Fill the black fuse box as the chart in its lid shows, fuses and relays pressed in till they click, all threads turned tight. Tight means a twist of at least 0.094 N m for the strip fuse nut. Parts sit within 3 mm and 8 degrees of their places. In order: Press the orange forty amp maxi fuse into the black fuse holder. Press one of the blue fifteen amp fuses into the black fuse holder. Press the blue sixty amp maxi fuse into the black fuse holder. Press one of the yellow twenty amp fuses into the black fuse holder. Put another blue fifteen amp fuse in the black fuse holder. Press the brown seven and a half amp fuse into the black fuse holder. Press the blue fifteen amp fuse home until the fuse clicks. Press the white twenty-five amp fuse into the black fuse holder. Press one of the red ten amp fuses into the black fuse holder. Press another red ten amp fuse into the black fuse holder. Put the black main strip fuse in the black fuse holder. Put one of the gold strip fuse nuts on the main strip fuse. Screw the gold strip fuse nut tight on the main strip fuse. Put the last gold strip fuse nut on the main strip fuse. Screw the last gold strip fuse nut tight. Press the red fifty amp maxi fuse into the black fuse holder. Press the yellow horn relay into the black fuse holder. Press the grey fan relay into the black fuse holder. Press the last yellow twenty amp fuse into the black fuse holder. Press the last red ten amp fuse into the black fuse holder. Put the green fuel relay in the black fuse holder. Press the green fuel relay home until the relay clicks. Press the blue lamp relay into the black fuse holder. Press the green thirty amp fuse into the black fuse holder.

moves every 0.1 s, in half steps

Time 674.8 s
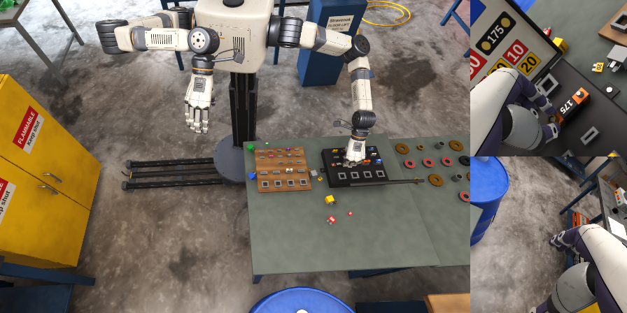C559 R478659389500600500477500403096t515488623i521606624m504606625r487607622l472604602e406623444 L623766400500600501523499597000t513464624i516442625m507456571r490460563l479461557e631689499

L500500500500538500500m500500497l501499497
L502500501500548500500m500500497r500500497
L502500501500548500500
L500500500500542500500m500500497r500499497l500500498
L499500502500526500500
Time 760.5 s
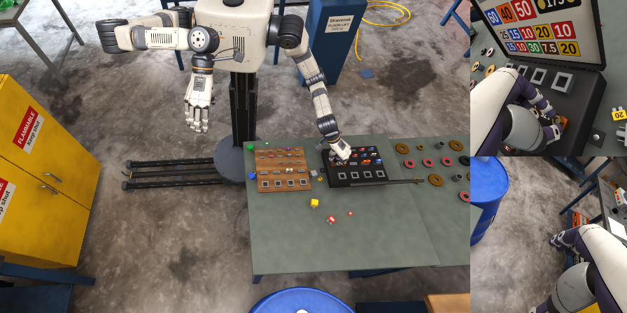C559 R478658389500600500477500403096t515488623i521606624m504606625r487607622l472604602e406623444 L611764399501600500428501569001t515466624i516444626m506456573r490460564l478461558e599726499

L494510501500598503500m500500497r500500497
L494510501502598501500t503485495m500500497r500500497l501499498
L496508502502598501500m500500497l500500498
L496506502500590503500t505486495m500500497r500500497l500500498
L497508503500580503500m500500497r500500497l500500498
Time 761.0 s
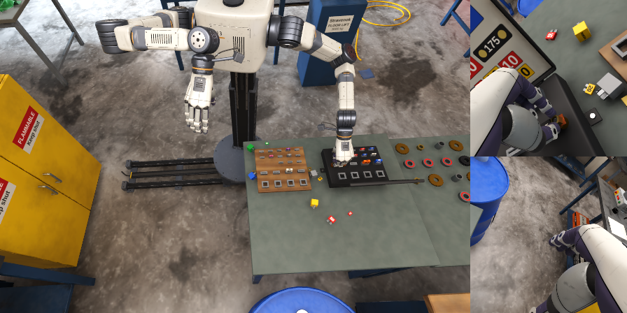C559 R478659389500600500477500403096t515488623i521606624m504606625r487607622l472604602e406623444 L611764399501600500506500600000t513464623i516443626m506456568r490460560l479460554e625699502

L496508505500572503500
L496508505502562501500m500500497r500499498l500499498e530442457
L497506503502550501500e509484474
L498506506499532502500
Lt504489497i502514495m500500498
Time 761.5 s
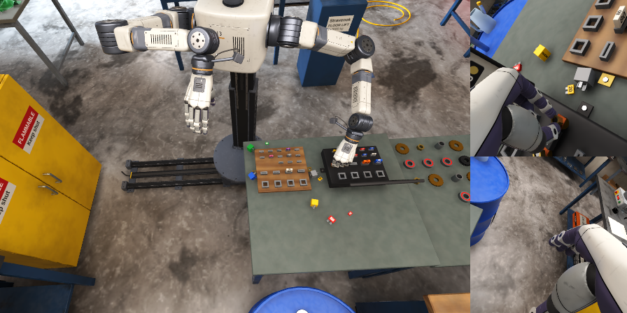C559 R477659389500600500477500403096t515488623i521606624m504606625r487607622l472604602e406623444 L611764399501600499553500585000t513465623i516443626m506456565r490459557l479459552e633686493

Lt501496499i501505499m500499500
Lt500501500i500499500m500500501
L497508503502498501500t500503500i500497500
L497506503502494501500t500506500i499496499
L499506502502474501500t502508501i499493499m500501503r500501504l500500503
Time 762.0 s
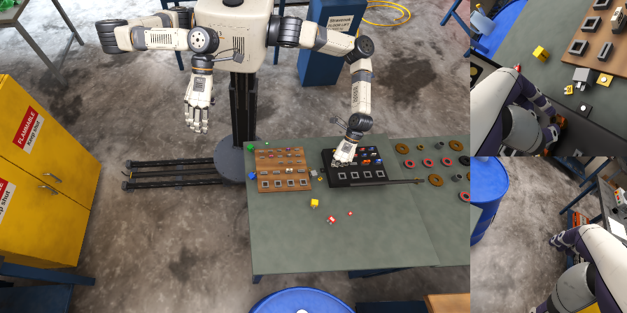C559 R477659389500600500477500403096t515488623i521606624m504606625r487607622l472604602e406623444 L610764399500600499552500585004t512467623i515439626m506456565r490459557l479459552e633686494

L499504502500454500500t503509501m500501505l500501503
L499502502500442500500i500497500m500500504r500500507e477544540
L500496500500436500500t501499501i500501500m500499504r499499504l501502503e454586553
L500494500500428500500m500500502r499499503l501502503
L500496500498416499500t500496500m500500502r500500502
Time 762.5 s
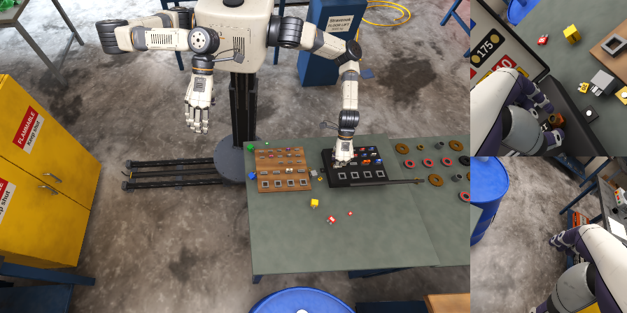C559 R478659389500600500477500403096t515488623i521606624m504606625r487607622l472604602e406623444 L610765400500600501501500600012t515473625i515435626m507456571r490460564l479462557e625700503

L500498497498410499500m500500502l500500502
L500500497500408500500r500500501
L500498497501408498500m499500502
L498500499501408498500l500499501
L498500499501408498500m500500501
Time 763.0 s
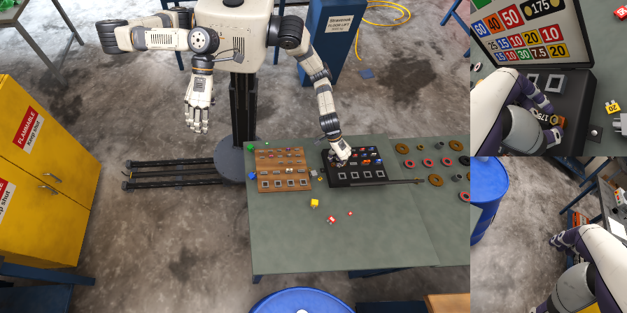C559 R478659389500600500477500403096t515488623i521606624m504606625r487607622l472604602e406623444 L610764399500600499426500568009t515471624i515436626m506456574r490460566l479462559e600726499

L500502500501408498500e421550426
L500502500503414500500
L500502500503432500500
L500502500503454500500
hold
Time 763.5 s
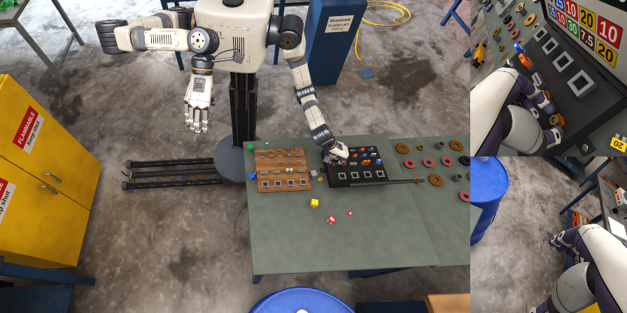C559 R477659389500600500477500403096t515488623i521606624m504606625r487607622l472604602e406623444 L610764399500600500400500506009t515471624i515436625m507456574r490460566l479461559e583735482

hold
L502502501500510500500
L502504501500522500500
L502504501500538500500i500499500
L500504500500552500500e546480548
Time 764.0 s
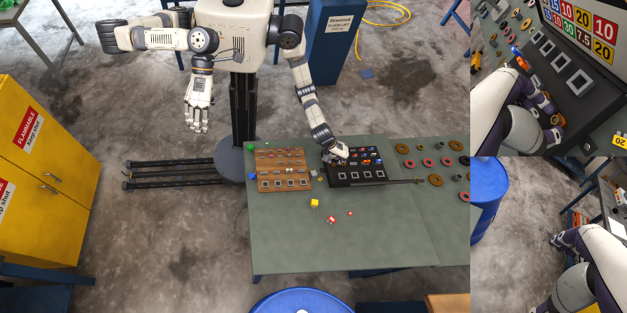C559 R477659389500600500477500403096t515488623i521606624m504606625r487607622l472604602e406623444 L610764400500600500402500519009t515471624i515436625m507456574r490460566l479461559e586734486

L500506500502560501500
L500506500500560503500
L500508500500560503500
L498508499499558502500
L498508499499544502500e543468530
